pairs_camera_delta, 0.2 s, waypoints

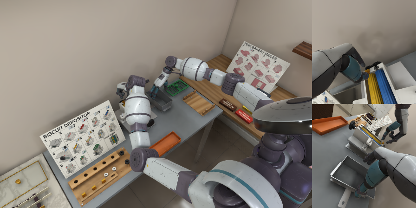R 25 -86 1583, -8 64 76, -75 46 -47, 114, tips 21 -9 153, 34 125 155, 9 125 155. L -218 -38 1430, -15 71 69, 74 54 -40, 12, tips 21 -36 153, 23 -81 155, 9 -54 92. Base. Camera 2052, 4 -68 -73

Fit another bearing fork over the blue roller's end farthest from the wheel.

R: position x=+0 y=+0 z=+0 rotation rx=-0.2 ry=+0.1 rz=+0.0 grip=-1 thumb thumb_x=+0 thumb_y=+1 thumb_z=+1 index index_x=+0 index_y=+0 index_z=+0 middle middle_x=+0 middle_y=+0 middle_z=+0 | L: position x=+41 y=+18 z=-74 rotation rx=-0.1 ry=+0.1 rz=-0.2 grip=+1 thumb thumb_x=+0 thumb_y=+0 thumb_z=+0 index index_x=+0 index_y=+0 index_z=+0 middle middle_x=+0 middle_y=+0 middle_z=+0 | base forward=+0 left=+0 turn_left=+0.0
